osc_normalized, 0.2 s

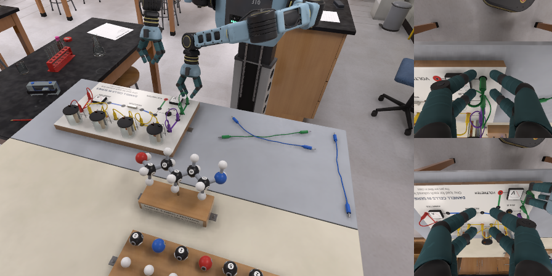R 403 -302 1047, 30 6 -95, -20 98 0, 20, tips 19 -18 131, 19 18 131, -19 18 131, -19 -18 131. L 377 -134 918, 28 6 -96, -20 98 0, 20, tips 19 18 131, 19 -18 131, -19 -20 131, -19 19 131. Base. Camera 1181 385 1585, -63 -33 -70, -48 88 2

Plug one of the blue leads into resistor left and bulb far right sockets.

[0.004, 0.032, 0.004, -0.008, 0.045, -0.028, 0.58, 0.000, 0.000, 0.000, 0.000, 0.000, 0.000, 0.000, 0.000, 0.000, 0.000, 0.000, 0.000, -0.085, -0.005, 0.159, -0.010, 0.015, 0.015, 0.58, 0.000, 0.000, 0.000, 0.000, 0.000, 0.000, 0.000, 0.000, 0.000, 0.000, 0.000, 0.000, 0.000, 0.000, 0.000]
